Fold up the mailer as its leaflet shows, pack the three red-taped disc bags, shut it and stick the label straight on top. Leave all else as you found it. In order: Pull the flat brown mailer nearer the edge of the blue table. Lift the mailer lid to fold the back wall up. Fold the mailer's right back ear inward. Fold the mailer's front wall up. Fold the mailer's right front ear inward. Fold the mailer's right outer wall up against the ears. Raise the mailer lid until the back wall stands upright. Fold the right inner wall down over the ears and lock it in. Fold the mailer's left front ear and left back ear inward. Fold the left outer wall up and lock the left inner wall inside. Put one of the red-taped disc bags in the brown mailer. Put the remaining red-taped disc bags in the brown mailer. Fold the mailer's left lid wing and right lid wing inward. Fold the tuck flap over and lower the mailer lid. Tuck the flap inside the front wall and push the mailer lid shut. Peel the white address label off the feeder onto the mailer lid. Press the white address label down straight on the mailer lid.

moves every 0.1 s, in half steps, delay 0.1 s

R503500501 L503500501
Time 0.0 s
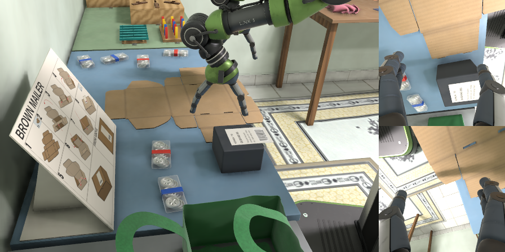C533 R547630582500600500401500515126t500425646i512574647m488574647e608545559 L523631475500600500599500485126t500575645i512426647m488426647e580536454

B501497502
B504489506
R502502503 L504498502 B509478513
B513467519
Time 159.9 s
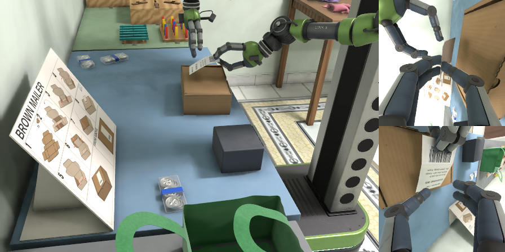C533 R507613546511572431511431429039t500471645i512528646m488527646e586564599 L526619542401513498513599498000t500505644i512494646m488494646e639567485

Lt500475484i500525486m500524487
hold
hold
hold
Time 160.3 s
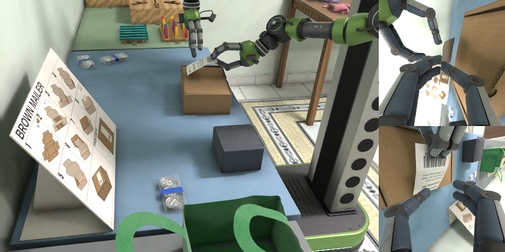C533 R507613546511572431511431429039t500471645i512528646m488527646e586564599 L524619543401514496514599500000t500505644i512494646m488494646e636567488

L503514501499500496500
R502504499 L503526501500500490500
R509524482 L504536502501500484500
R515546465 L506538501502500479500
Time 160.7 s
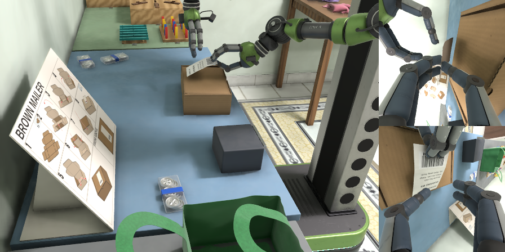C533 R507614545511572431511431429039t500471645i512528646m488527646e586564599 L525623543402519496519598500000t500505644i512494646m488494646e635567489

R519558458 L508538502502500474500
R520560462 L510536500501500473500
R515552475 L508526502501500480500
R511544488
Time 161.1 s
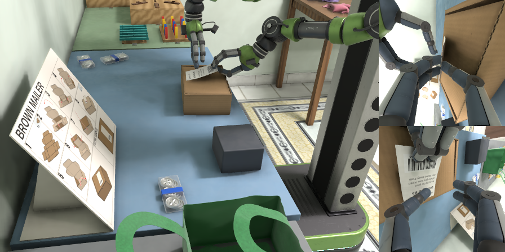C533 R509622539511572431511431429039t500471645i512528646m488527646e586564597 L526628543405531496531595501000t500505644i512494646m488494646e635568490

R508538497
R507534500
R506526501
R506516501
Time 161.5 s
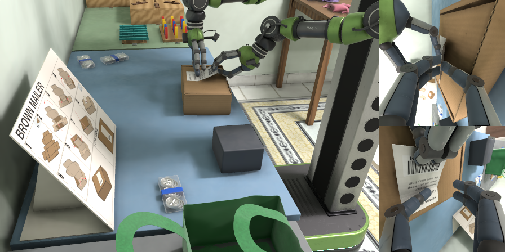C533 R510628539511572431511430429036t500474644i512528646m488527646e586564597 L526629544406534496534594501000t500505644i512494646m488494646e634568491

Rt500496501 L503502501500500500500
Rt500494502
Rt500493502
Rt500491502
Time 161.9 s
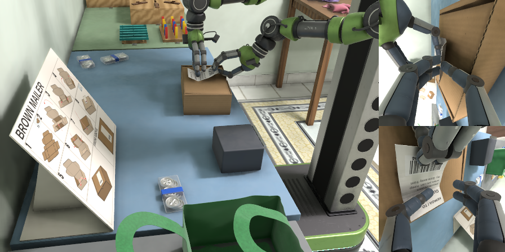C533 R510629539511572432511431429034t500476644i512528646m488527646e586564597 L526629544406535496535594501000t500505644i512494646m488494646e634568491

L499496498501500497500t500487494i500513494m500513494
R502506499t500489503 L495488496500498493500t500499500i500501500m500501500
Rt500488503 L489482495500498483500t500501500i500499500m500499500
R499508498t500488503 L488484496501498470500t500503500i500497500m500498500
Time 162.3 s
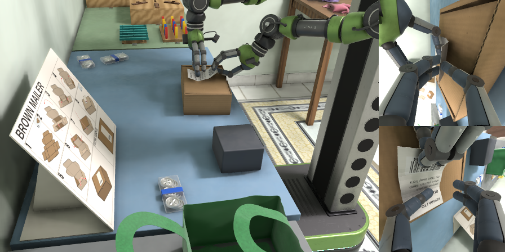C533 R510629539511572431511431429035t500475644i512528646m488527646e586564597 L526628543407537495537593501000t500506645i512493647m488493647e634568491

Rt500487503 L489490498502500460500t500503499i500496499m500497499
L491494501503500454500t500508500i500492500m500492500
Rt500486502 L494500502504500453500t500510500i500491500m500491500
Rt500485502 L494502502503500452500t500511500
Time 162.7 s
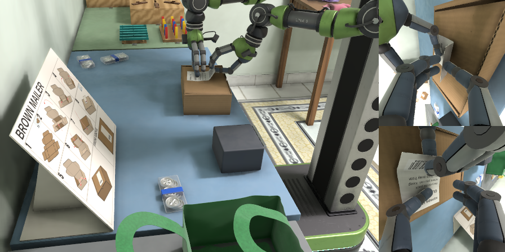C533 R510629538511572432511431429036t500474645i512528646m488527646e585564597 L524627543420559496559580503012t500515645i512486646m488486647e629568496

Rt500485502 L497504502503500452500t500509500
Rt500484502 L498504501503500452500
L501504502503500454500m500499500
Rt500483502 L507504503502500460500
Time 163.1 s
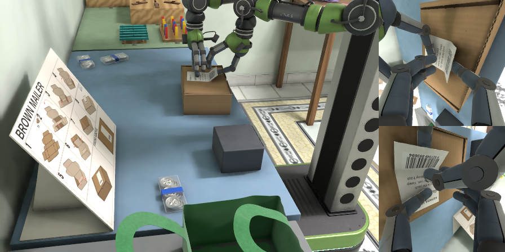C533 R510629538511572432511431429037t500474645i512528646m488527646e586564597 L523628543436577497577564504024t500524645i512483646m488483647e622568500

L514504503502500467500t500499500
Rt500482502 L518504502501500477500t500498500
L524500503501500484500t500498500
Rt500481502 L528498502t500498500
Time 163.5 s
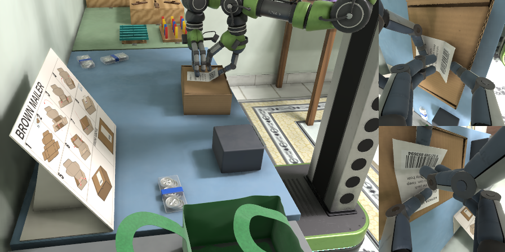C533 R510629538511572432511431429037t500474645i512528646m488527646e586564597 L525629543451587498587549504022t500521646i512482646m488482647e615567504

L528498502
R501510502t500480502
Lt500500499
Rt500480502
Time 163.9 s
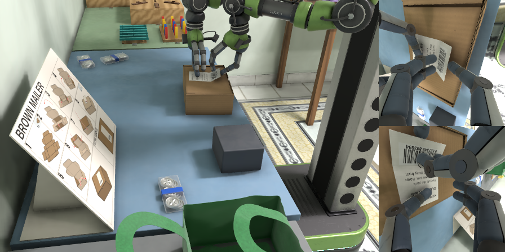C533 R510628538511572431511431429038t500472645i512528646m488527646e586564597 L528629543453588498588547504021t500520646i512482646m488482647e616568503

Rt500480502 L502502499t500499500
hold
Rt500479502 L502502499
R492510503 L514500500
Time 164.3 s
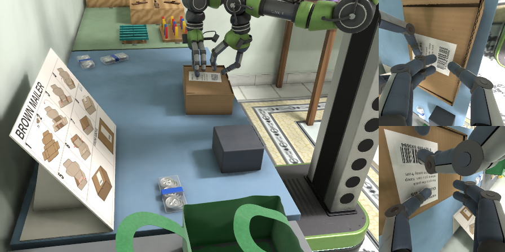C533 R510628538511572431511431429038t500472645i512528646m488527646e586564597 L529629543453588498588547504020t500519645i512482646m488482647e616568503

R484508501502502499500 L528498498
R475508503 L535490483499500503500
R475508503500502500500t500479501 L533480463498500508500
R492508503 L525470441498500511500
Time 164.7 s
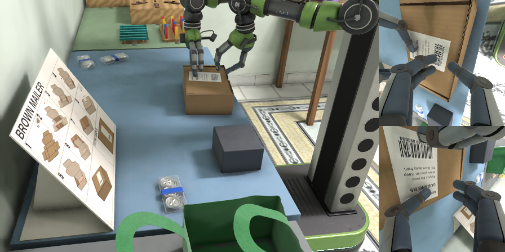C533 R507628538510572432510431428039t500471646i512528646m488527646e583563596 L533627541451587498587549504020t500519645i512482646m488482647e622568501

R511510502 L522464429499500513500
R528512502 L519462422500500514500
R539512504 L519460419499500516500
R545514505 L519460419499498516500
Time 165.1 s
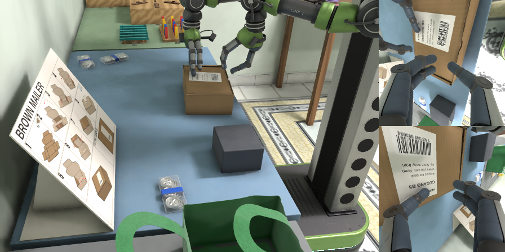C533 R508628538509572431511431429042t500468646i512528646m488527646e585564597 L536620528445583498583555504020t500519645i512482646m488482647e633568495

R548516506t500484501 L519458419499498516500
R547516504 L519460419499498516500
R547516504t500486501 L518462424499500516500
R546516503t500486502 L513474445498500511500
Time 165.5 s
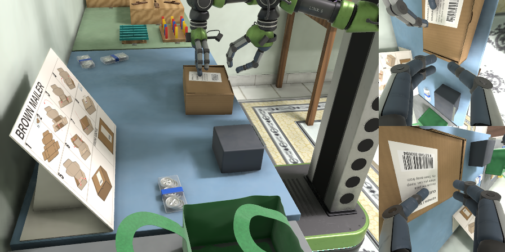C533 R513628539509572431512431429043t500467646i512528646m488527646e589565598 L539614516439579497579561504020t500519645i512482646m488482647e641567493

R547516502t500487502
R547516502
R546516503t500488502
R546516503t500488502
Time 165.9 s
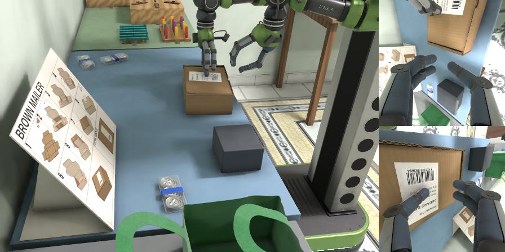C533 R519628539509572432512431429042t500469646i512528646m488527646e595566600 L540611511436577497577564504020t500519645i512482646m488482647e647566493

R546514503
R547514502
R546514503t500488501
hold
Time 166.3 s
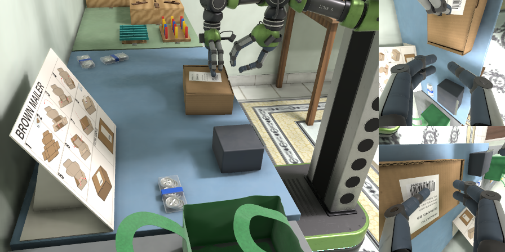C533 R526628539509572432512431429041t500470646i512528646m488527646e601568602 L540611511436577497577564504020t500519645i512482646m488482647e647566493

hold
R513512501
hold
hold
R512490506t500488501
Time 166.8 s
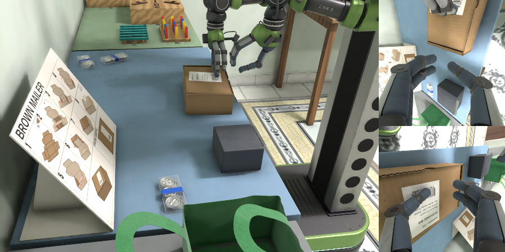C533 R527629539509572431511431429040t500470646i512528646m488527646e602568603 L539611511436577497577564504020t500519645i512482646m488482647e647566493

R515468514
R523446537
R530432562t500500501
R539424578t500509499
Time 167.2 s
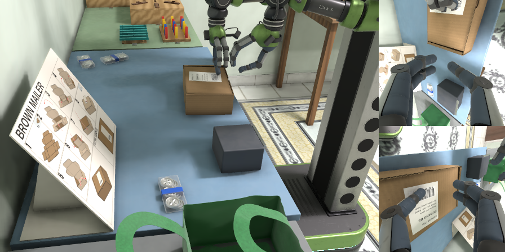C533 R530623543510572432511431429051t500459647i512528646m488527646e607568605 L539611511436577497577564504020t500519645i512482646m488482647e647566493

R542424585t500511499
R542424585
R539428582t500504499
R528448558
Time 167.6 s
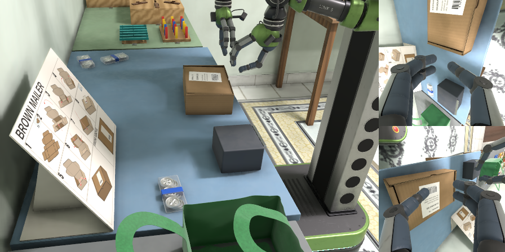C533 R536610557510572431510431429041t500470646i512528646m488527646e616568609 L540611511436577497577564504020t500519645i512482646m488482647e647566493

hold
hold
R504500502
hold
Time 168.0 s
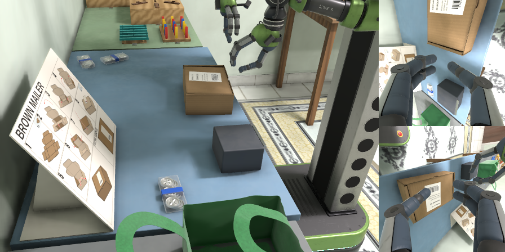C533 R539605562510572431510431429040t500471645i512528646m488527646e618568609 L540611511436577497577564504020t500519645i512482646m488482647e647566493

hold
hold
hold
hold
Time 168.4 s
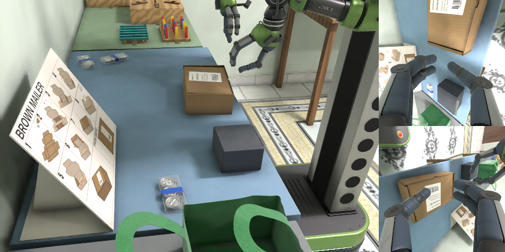C533 R539605562510572431510431429040t500471645i512528646m488527646e618568609 L539611511436577497577564504020t500519645i512482646m488482647e647566493

hold
hold
hold
hold
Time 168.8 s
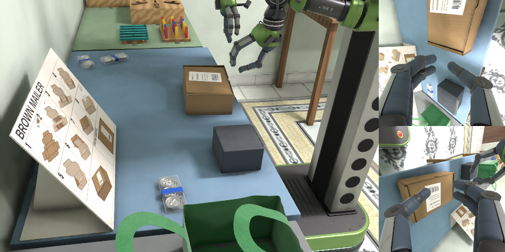C533 R539605562510572431510431429040t500471645i512528646m488527646e618568609 L539611511436577497577564504020t500519645i512482646m488482647e647566493

done
